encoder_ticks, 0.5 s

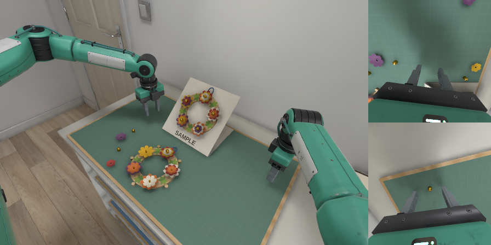R joints 84 32 -92 64 -93 83 -59, 743 -263 49, 0 0 -100, -100 -4 0, 64. L joints 92 44 -104 91 91 -78 -48, 638 263 66, 0 0 -100, 100 -9 0, 45. Torso joints 606. Base. Camera 266 -315 574, 53 54 -65, 72 -70 1
2999,2410,1005,2778,991,2990,1371,64,3098,2548,870,3085,3088,1159,1500,45,606,0,0,2048

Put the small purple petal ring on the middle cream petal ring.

2997,2409,1004,2777,991,2988,1371,64,3083,2592,882,2926,3105,1157,1291,45,608,0,0,2048
